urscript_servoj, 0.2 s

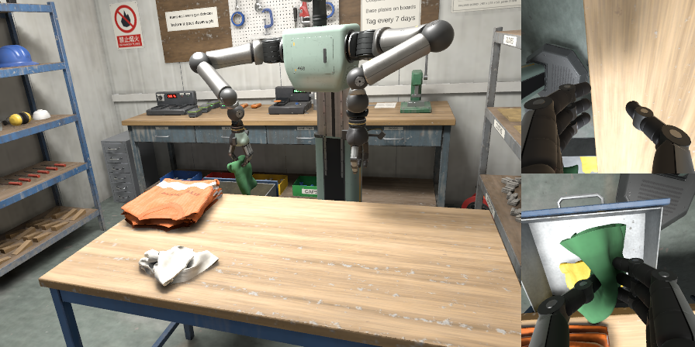R joints 87 57 -123 126 -62 -20 49, 342 -277 891, -3 -1 -100, -26 97 0, 17, tips 0 -17 144, 23 15 146, 0 18 146, -23 15 146. L joints 104 60 -126 123 -66 -7 -21, 408 309 965, 0 0 -100, 98 18 0, 46, tips 0 33 145, 23 -31 147, 0 -31 147, -23 -31 147. Torso joints 849. Base. Camera 1727 832 1449, -76 -55 -33, -56 82 -8
servoj([1.5181, 0.9989, -2.1423, 2.1910, -1.0865, -0.3462, 0.8501]) # right
rq_move(220) # right
set_thumb([0.000, -0.017, 0.144]) # right
set_index([0.023, 0.015, 0.146]) # right
set_middle([0.000, 0.018, 0.146]) # right
set_ring([-0.023, 0.015, 0.146]) # right
servoj([1.8082, 1.0518, -2.1911, 2.1398, -1.1525, -0.1195, -0.3685]) # left
rq_move(162) # left
set_thumb([0.000, 0.033, 0.145]) # left
set_index([0.023, -0.031, 0.147]) # left
set_middle([0.000, -0.031, 0.147]) # left
set_ring([-0.023, -0.031, 0.147]) # left
set_torso([0.849])
set_base([0.000, 0.000, 0.0000])

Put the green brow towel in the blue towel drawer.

servoj([1.4307, 0.9599, -2.1547, 2.1073, -1.0185, -0.3765, 0.7975]) # right
rq_move(250) # right
set_thumb([0.000, -0.008, 0.141]) # right
set_index([0.023, 0.011, 0.144]) # right
set_middle([0.000, 0.011, 0.144]) # right
set_ring([-0.023, 0.011, 0.145]) # right
rq_move(164) # left
set_middle([0.000, -0.030, 0.147]) # left
